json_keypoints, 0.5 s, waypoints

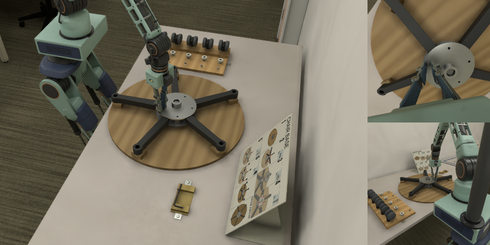R 484 -232 79, 0 0 -100, 42 91 0, 16. Base. Camera 848 -1335 1116, -17 69 -70, 97 25 1
{"arm": {"points": [483.6, -232.0, 198.6, 476.5, -248.2, 78.6, 491.5, -216.0, 78.6]}, "base": [0.0, 0.0, 0.000]}

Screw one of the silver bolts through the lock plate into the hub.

{"arm": {"points": [483.3, -231.5, 198.9, 494.9, -245.3, 78.9, 472.7, -217.6, 78.9]}, "base": [-0.4, 0.3, 0.000]}
